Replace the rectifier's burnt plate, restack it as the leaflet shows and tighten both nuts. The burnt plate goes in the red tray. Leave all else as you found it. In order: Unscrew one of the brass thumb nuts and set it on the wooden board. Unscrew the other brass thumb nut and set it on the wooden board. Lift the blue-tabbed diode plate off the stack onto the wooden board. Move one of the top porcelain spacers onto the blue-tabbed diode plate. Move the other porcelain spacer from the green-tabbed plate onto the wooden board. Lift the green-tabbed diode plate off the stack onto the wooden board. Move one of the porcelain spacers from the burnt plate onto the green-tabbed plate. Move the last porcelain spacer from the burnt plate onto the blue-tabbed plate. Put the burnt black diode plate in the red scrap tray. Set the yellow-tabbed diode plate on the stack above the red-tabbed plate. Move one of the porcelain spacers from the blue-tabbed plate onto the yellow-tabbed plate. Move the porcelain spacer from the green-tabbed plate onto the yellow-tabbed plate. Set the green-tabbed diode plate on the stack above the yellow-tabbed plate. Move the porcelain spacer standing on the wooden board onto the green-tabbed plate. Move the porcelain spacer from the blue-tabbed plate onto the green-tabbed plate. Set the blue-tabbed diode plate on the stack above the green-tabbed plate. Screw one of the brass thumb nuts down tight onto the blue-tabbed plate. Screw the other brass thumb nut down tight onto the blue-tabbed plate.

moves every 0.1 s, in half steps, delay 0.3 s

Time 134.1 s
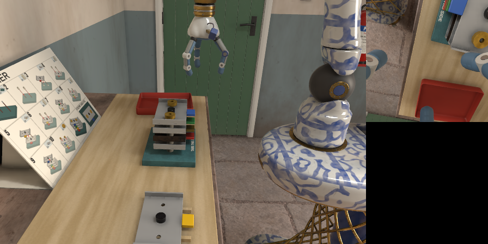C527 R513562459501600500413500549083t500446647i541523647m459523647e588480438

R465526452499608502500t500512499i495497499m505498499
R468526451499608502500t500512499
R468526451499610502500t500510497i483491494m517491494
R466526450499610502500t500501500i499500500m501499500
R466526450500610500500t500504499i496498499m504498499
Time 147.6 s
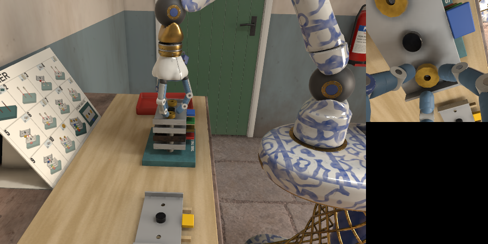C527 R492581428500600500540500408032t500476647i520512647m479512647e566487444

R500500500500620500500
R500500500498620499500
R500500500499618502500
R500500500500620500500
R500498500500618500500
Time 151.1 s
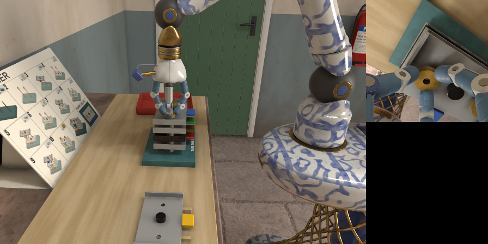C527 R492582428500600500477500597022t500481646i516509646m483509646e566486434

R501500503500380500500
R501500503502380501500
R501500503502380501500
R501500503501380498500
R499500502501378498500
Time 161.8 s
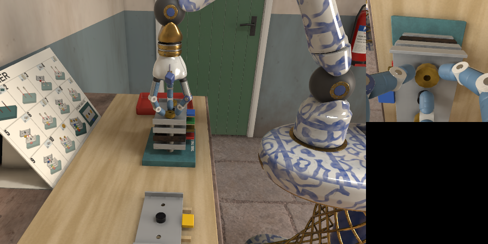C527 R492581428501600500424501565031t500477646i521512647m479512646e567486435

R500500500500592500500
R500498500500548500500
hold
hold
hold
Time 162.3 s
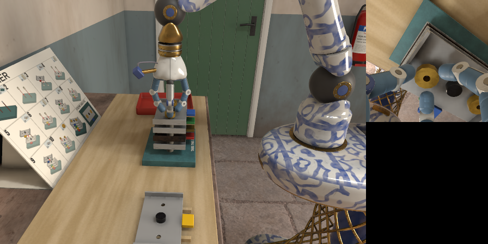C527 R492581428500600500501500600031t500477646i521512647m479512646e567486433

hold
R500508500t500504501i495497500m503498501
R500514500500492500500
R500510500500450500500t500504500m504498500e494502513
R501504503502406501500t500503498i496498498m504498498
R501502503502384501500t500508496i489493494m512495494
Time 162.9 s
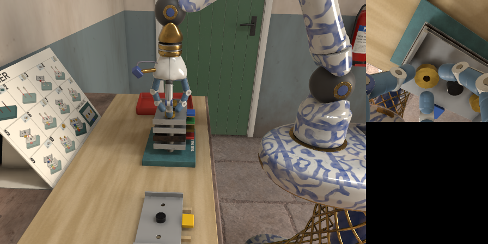C527 R492582428500600500501500600028t500478647i519511647m480511647e567486433

R500500500501380498500t500514493i483489490m517491491
R500500500501380498500t500516493i482487489m517490491
R500498500500380500500t500515493
R502498501500378500500i484487490
R502498501500380500500
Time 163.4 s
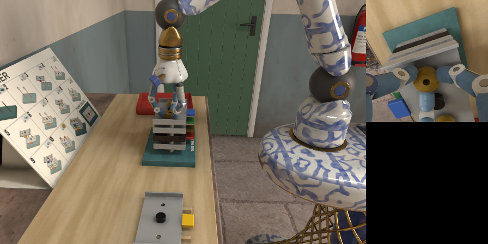C527 R492583428500600500422500562023t500480646i516511646m484510646e566486437

R502498501500380500500
R502498501501380498500
R502498501503380499500
R502498501500380500500
R502498501500378500500i484486489
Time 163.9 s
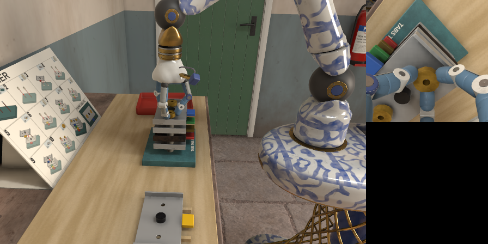C527 R492583428500600500410500456023t500480646i516511646m484510646e566487440

R501500503500380500500
R501498503500380500500
R501498503500378500500e496506527
R499498502502380501500i485485490
R499498502502380501500
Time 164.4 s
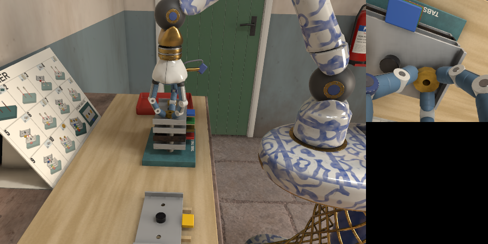C527 R492583428500600500500500400022t500480646i515511646m484510646e565487445

R499496502500378500500
R499496502500386500500
R499496502500430500500
R499498502500474500500m515489491
hold
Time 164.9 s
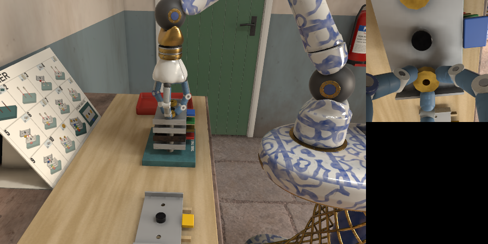C527 R492582428500600500590500457022t500480646i516510646m484510646e564489451

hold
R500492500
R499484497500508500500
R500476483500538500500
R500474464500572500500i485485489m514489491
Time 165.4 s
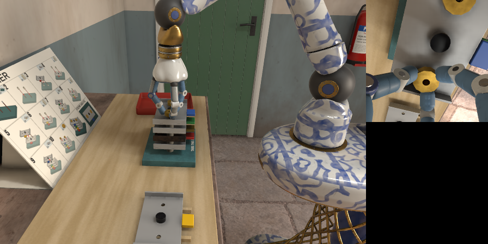C527 R492582428500600500597500477022t500480646i516510646m484510646e564489452

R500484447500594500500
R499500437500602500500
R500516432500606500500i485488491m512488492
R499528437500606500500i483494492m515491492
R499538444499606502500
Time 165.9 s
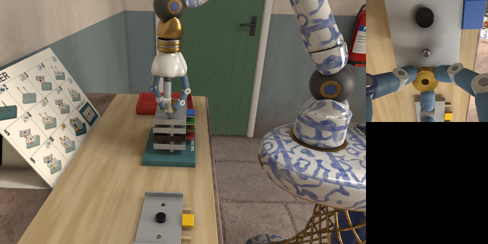C527 R492577419500600500570500428022t500479646i516506645m485510645e564488445

R499546451497608501500
R499552458498606499500
R500558464500606500500
R500560471500606500500
R501562477499606502500
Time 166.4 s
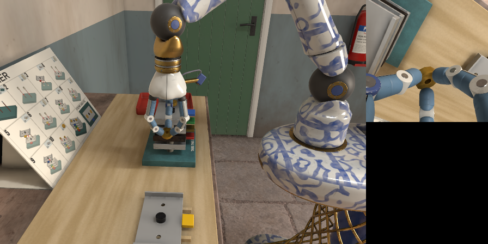C527 R492587404500600500478500403017t500485644i513509646m483509646e558491435

R500566483499608502500
R500566490499604502500
R501562496500596500500
R499550497500580500500
R499534497499548502500t500492506i511506506m492505505
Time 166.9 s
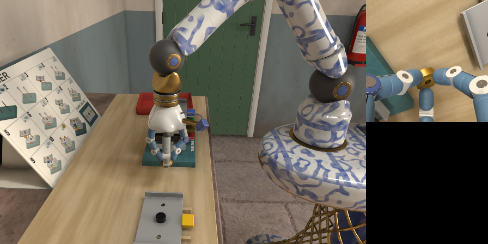C527 R492604397500600500406500465017t500486644i513509646m483509647e552496426

R504530498t500492505i515507509
R506526499t500492505i520508512m496506504
Rt500495502i525509515m499503501
Ri529511517
Rt500499500i532512518
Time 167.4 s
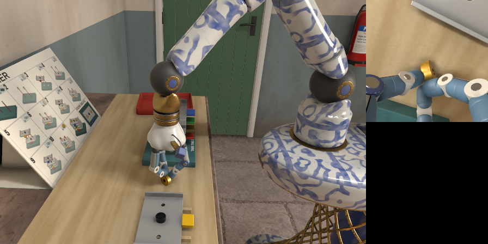C527 R491612397499600500401499513008t500484646i498503634m485507646e550498422

Rt500501500i536513518
R498502499500500500500i539515518
Ri542515518
Ri542514515
Ri541514512
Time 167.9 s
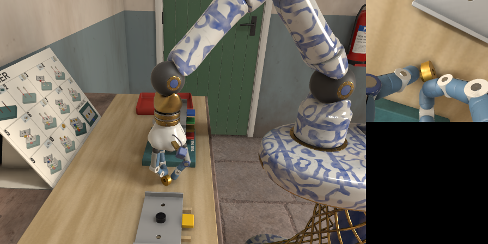C527 R491611397498600500401498513011t500482647i502504639m485509647e551497422

Ri542515511
Ri542514510
Ri516505503
Ri482494497
R502494501t500495500i478494495m496502500
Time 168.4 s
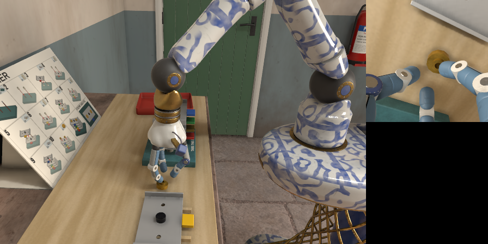C527 R491612396498600500401498513036t500482647i540517653m485509647e550498422

R498488499501500498500t500490500i487498495m491505500
R493484496501516496500t500485500i501503496m487508500
R481482482499550497500t500485499i508506498m486508500
R474486475500568500500
R475496476500560500500m495503500
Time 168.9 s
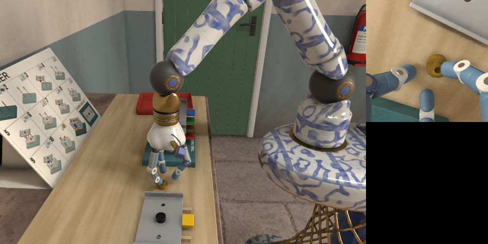C527 R491610396500600500402500517038t500473647i524514647m478513647e550498422

R482502483500540500500t500499500
R491502492500518500500
hold
hold
hold
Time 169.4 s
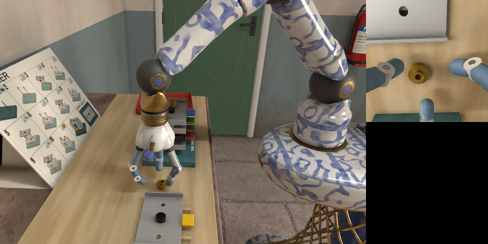C527 R486609391501600500418500558058t500463646i532519647m468518647e548501416

R504514505t500505500i496497500m505497500
R507526507t500510500i491494500m509495500
R504528505t500512500i490494500m511494500
R501522503t500512500i489494500m511494500
R500514500t500503500i497499499m502499499
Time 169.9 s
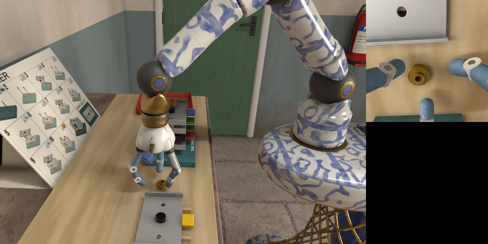C527 R486612392501600500418500557049t500468646i528516647m472516647e548501416

R500508500t500503499i494497498m506497498
Rt500504498i494497497m507496497
Rt500506498i494496498m508495497
R500502500t500507498i495497498m508494497
Rt500508497i495497498m508493496
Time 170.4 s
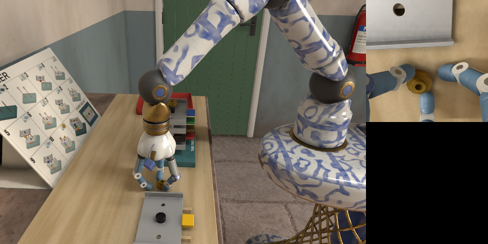C527 R486615392501600500418500557029t500476646i517510645m480512646e546503415

Rt500509497i496497498m508492496
Ri496497498m509491495
hold
hold
Rt500509497m508489496
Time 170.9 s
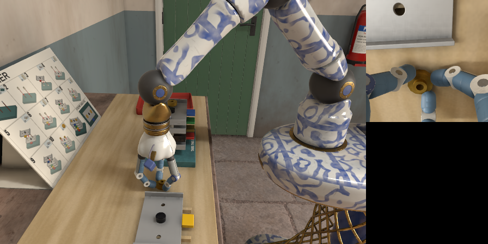C527 R487615392501600500418500557022t500477646i511506642m482513646e546503415

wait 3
R500496500
R500490500
R500488500t500507497i502501501m505490497
R500486500500508500500t500500499i504503502m503498498
R505474511500540500500t500501499m503498498
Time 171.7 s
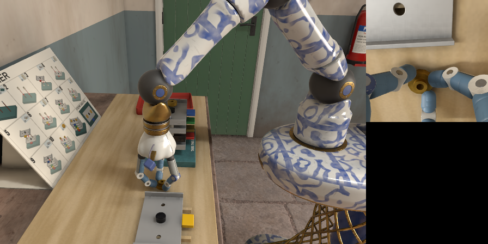C527 R487614392501600500418500557019t500479646i509505642m483511646e547502416

R513466523500572500500t500499501i505503502m501501500
R520466535500590500500t500500501i501501501m501500500
R520472538500592500500t500502500i499499500m502499500
R515482527500566500500t500501502i502501503m498501503
R507492512500528500500t500499500i501501501m499501501
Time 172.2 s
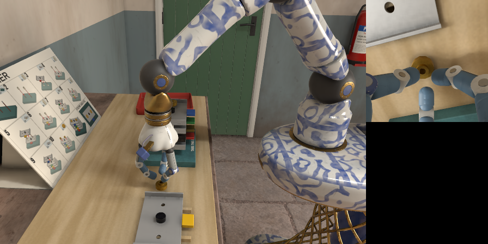C527 R488609395500600500438500578016t500482644i513508643m487507643e551499416

Rt500497501i504502502m496502502
R500500500t500501500i499499500m501500500
R500500500500502500500t500505499i495497498m505497498
R495508494500530500500t500502500i497499499m503499499
R487520484500568500500t500492501i507504501m493504501
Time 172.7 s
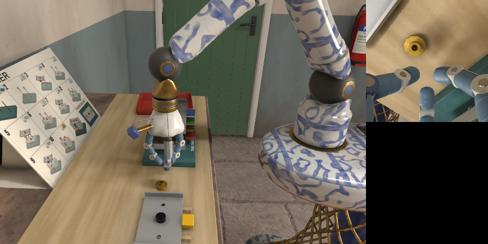C527 R491605400500600500480500598020t500481646i516509646m485509646e556495416

R483528479500590500500t500482501i516509502m483510502
R481530478500594500500t500483501i516509502m483510502
R487520487500568500500
R495508494502530501500
hold
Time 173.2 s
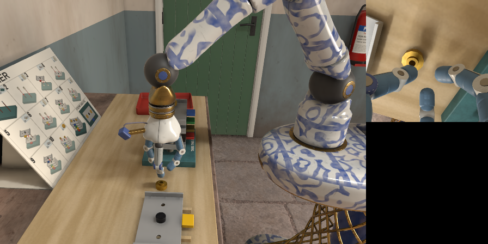C527 R488610397500600500531500595037t500472646i522513646m478513646e552500408

hold
hold
R500504500
R500508500
R500510500
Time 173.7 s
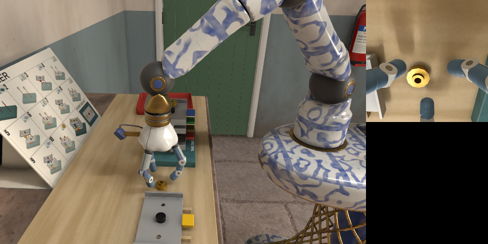C527 R487611395500600500551500586053t500465647i530517647m470518647e552501406

R502510501
R502512501
R500512500
R500510500
R500510500
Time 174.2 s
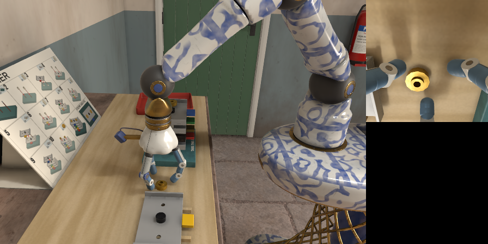C527 R487614395500600500551500586053t500465647i530517647m470518647e551502406

R500510500
R500498500i501501500
R500498500
hold
hold
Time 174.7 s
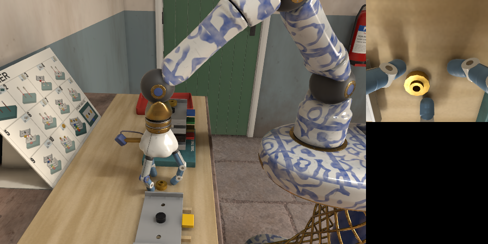C527 R487615395500600501551499586054t500465647i530517647m470518647e551503406

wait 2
R500500500t500505500i495497500m505497500
Rt500511500i490494500m510494500
R500502500t500512500i489494500m511493500
Rt500512500i489494500m512493500
Rt500502499i497498498m504497498
Rt500505497i493496496m511494495
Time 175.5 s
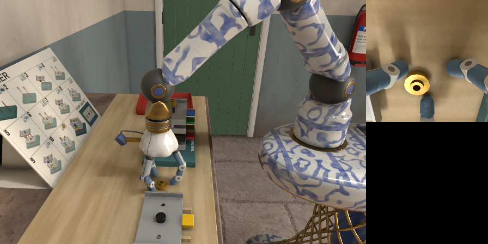C527 R487615395500600500551500586041t500473647i525514647m475515647e551503406

Ri495497497
Rt500506498m508494497
Ri499499500m505494498
Rt500503499i502501501m503495499
hold
